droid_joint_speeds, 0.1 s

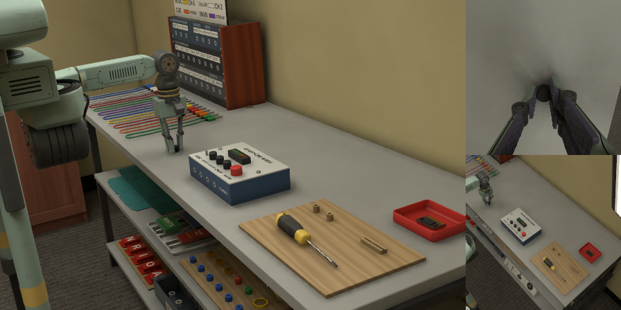R joints -89 94 88 95 86 92 88, 629 358 21, 0 0 -100, -100 6 0, 18. Torso joints 610. Base. Camera -8 -1182 576, 44 83 -34, 86 -50 -8

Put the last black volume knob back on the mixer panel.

[0.00, 0.06, -0.06, 0.01, -0.06, 0.06, -0.02, 0.92, 0.001, 0.000, 0.000, 0.00]
